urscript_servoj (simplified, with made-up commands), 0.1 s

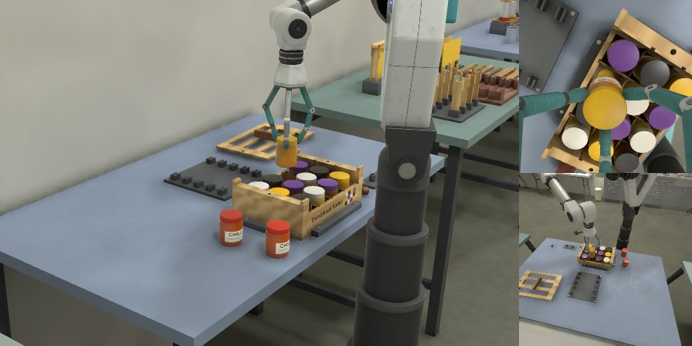R joints 52 101 -80 124 -100 63 54, 258 -424 162, 0 1 -100, -88 47 0, 47, tips 0 -30 199, 25 15 199, -26 15 200. Torso joints 481. Base. Camera 132 1383 800, 10 -92 -37, -99 -12 3
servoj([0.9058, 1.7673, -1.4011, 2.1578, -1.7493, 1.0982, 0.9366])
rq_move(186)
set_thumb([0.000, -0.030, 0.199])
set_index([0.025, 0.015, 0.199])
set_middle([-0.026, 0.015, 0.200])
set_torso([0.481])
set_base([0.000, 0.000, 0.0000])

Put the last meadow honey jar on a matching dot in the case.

servoj([0.8970, 1.7651, -1.4106, 2.1532, -1.7607, 1.0850, 0.9390])
rq_move(208)
set_thumb([0.000, -0.019, 0.197])
set_index([0.010, 0.006, 0.195])
set_middle([-0.010, 0.005, 0.195])
set_base([0.000, 0.000, -0.0004])
